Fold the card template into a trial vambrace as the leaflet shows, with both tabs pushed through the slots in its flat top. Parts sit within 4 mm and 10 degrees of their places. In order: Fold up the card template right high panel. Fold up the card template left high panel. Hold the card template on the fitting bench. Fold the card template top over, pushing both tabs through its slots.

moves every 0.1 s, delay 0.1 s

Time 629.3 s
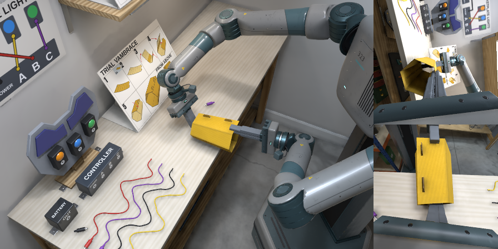C548 R513771478545583467441500419000e544690555 L541747466411514543488401509001e571708364

R498497502
R493490504
R485480508
R479469511501499501500
R476459516503499504500
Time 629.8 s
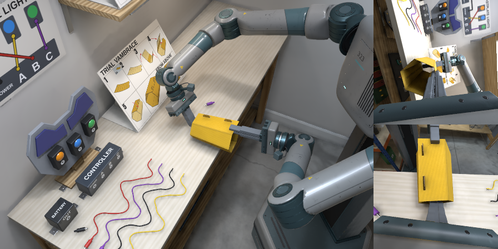C548 R511769480546583467441500419000e543689555 L541747466411514543489401509001e571707364

R475449520505499508500 L501499500
R476442526508500512500e498457515 L498499501
R481437531511500515500e503454522 L493499504
R494439537513500518500e512455533 L486500507
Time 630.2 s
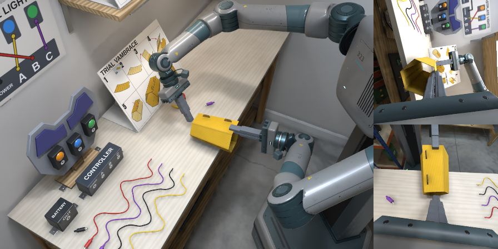C548 R503755486540587471442500419000e542680557 L541747466411514543489401509001e571707364

R510444543515500520500e522460543 L480500510
R524450548515500522500e530463549 L477500512500500500500
R532454549515500522500 L477500512
R532462543514500519500 L480500510
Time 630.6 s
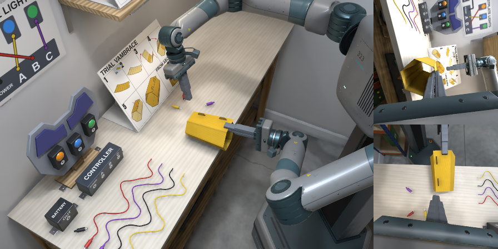C548 R503736499520597486442500419000e548666571 L535747469411514543489401509001e570706366

R527470534511500515500 L483500508
R517482521507500509500
R509490510504500504500
hold
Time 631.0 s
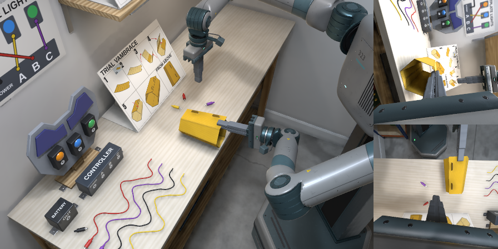C548 R512726511501600498442499419000e558659583 L529747472411514543489401509001e569704368

hold
hold
R502499500500500500540 L501500500500500500529
R502499500500500500540
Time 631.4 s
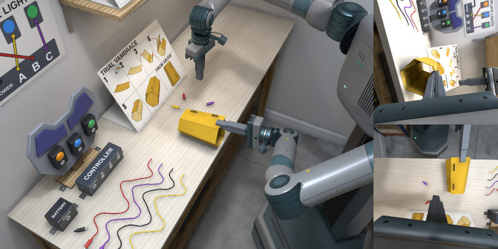C548 R513725512500600500442500419000e559659583 L529747472411514543489401509001e569704368

R501499500500500500540
R501499499500500500520
hold
hold
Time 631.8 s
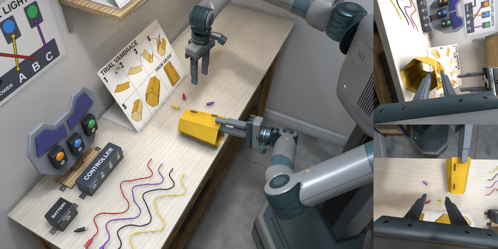C548 R513725512500600500442500419060e559659583 L529747472411514543489401509030e569704368

L502499498
L508498495
L517497492
L529495487
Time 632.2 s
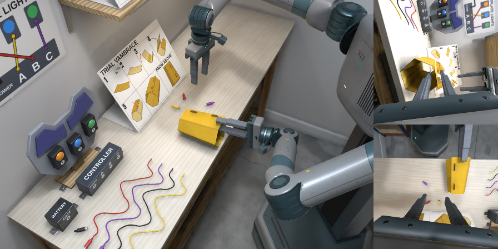C548 R512725512500600500442500419060e559659583 L530747472411514543489401509030e569704368

R502499499 L538493482e507509488
L544492479e511514484
L545492478e518523479
L540493481e521525479
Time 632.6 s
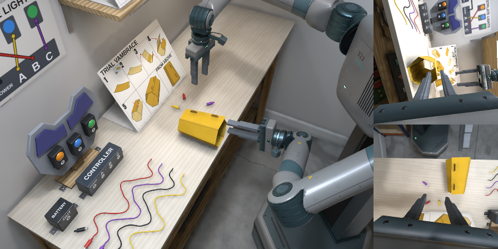C548 R513725512500600500442500419060e559659583 L541745466411514543488401509030e571707364

L531494484e522525480
L520496490
hold
hold
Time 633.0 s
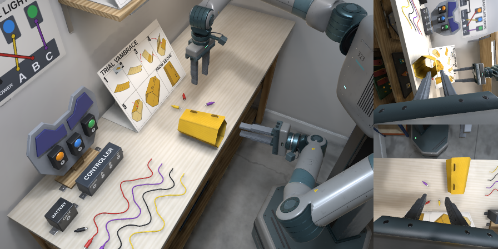C548 R513725512500600500442500419060e559659583 L551744462411515543488401509030e577714358

hold
hold
hold
hold
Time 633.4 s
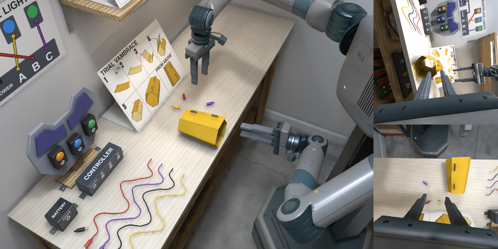C548 R513725512500600500442500419060e559659583 L551744462411514543489401509030e578715357

hold
L502499499
hold
hold
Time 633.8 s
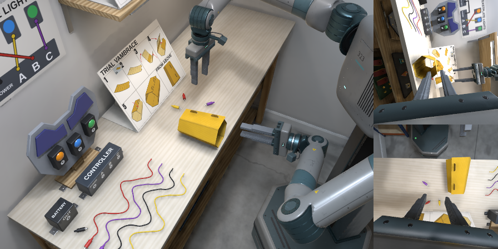C548 R513725512500600500442500419060e559659583 L551744461411514543489401509030e578715357

hold
hold
hold
hold
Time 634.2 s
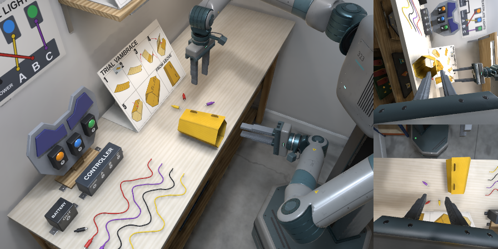C548 R513725512500600500442500419060e559659583 L551744461411514543489401509030e578715357

done
